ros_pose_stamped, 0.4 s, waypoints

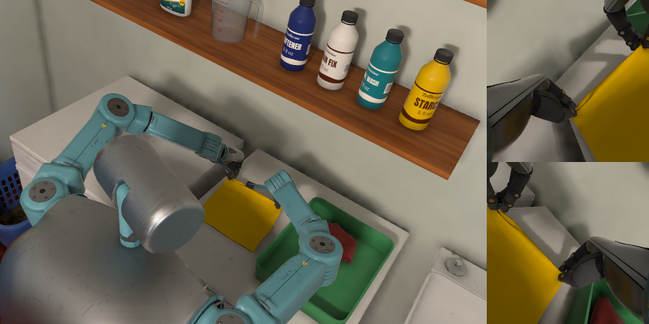R 671 -34 904, 7 1 -100, 99 16 7, 0, tips 15 36 124, 22 50 125, 4 50 126. L 662 148 905, 7 0 -100, -100 5 -7, 0, tips 15 -41 124, 21 -54 127, 6 -44 123. Base. Camera -306 -416 1982, 65 36 -67, 58 -80 14
right_pose: {position: {x: 0.6705, y: -0.0341, z: 0.9042}, orientation: {x: 0.649, y: 0.760, z: 0.026, w: 0.023}}
right_gripper: {position: 0.0000}
right_thumb: {thumb_x: 0.0149, thumb_y: 0.0365, thumb_z: 0.1243}
right_index: {index_x: 0.0217, index_y: 0.0495, index_z: 0.1254}
right_middle: {middle_x: 0.0043, middle_y: 0.0497, middle_z: 0.1255}
left_pose: {position: {x: 0.6617, y: 0.1483, z: 0.9046}, orientation: {x: -0.688, y: 0.725, z: -0.027, w: 0.026}}
left_gripper: {position: 0.0000}
left_thumb: {thumb_x: 0.0154, thumb_y: -0.0414, thumb_z: 0.1243}
left_index: {index_x: 0.0213, index_y: -0.0541, index_z: 0.1267}
left_middle: {middle_x: 0.0059, middle_y: -0.0439, middle_z: 0.1227}
base: {forward: 0.0000, left: 0.0000, turn_left: 0.000}

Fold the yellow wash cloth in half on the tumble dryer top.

right_pose: {position: {x: 0.6684, y: -0.0343, z: 0.9155}, orientation: {x: 0.648, y: 0.760, z: 0.032, w: 0.028}}
right_thumb: {thumb_x: 0.0199, thumb_y: 0.0724, thumb_z: 0.1063}
right_index: {index_x: 0.0175, index_y: 0.0236, index_z: 0.1114}
right_middle: {middle_x: 0.0053, middle_y: 0.0367, middle_z: 0.1185}
left_pose: {position: {x: 0.6589, y: 0.1488, z: 0.9162}, orientation: {x: -0.688, y: 0.724, z: -0.032, w: 0.031}}
left_thumb: {thumb_x: 0.0202, thumb_y: -0.0765, thumb_z: 0.1050}
left_index: {index_x: 0.0187, index_y: -0.0264, index_z: 0.1129}
left_middle: {middle_x: 0.0047, middle_y: -0.0373, middle_z: 0.1185}
